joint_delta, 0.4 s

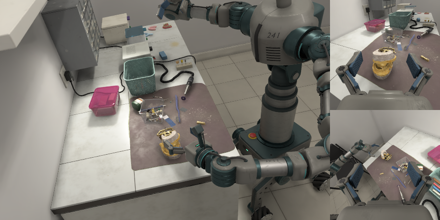R joints 102 57 -35 129 91 -78 -128, 450 -148 387, 66 60 -45, 54 -79 -28, 96. L joints 67 49 -53 81 -34 59 -87, 613 158 103, 15 -98 -11, -99 -14 -9, 96. Torso joints 187. Base. Camera 845 772 748, -25 -74 -63, -89 42 -15

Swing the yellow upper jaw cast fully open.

L488476495487491489484500 B500500500
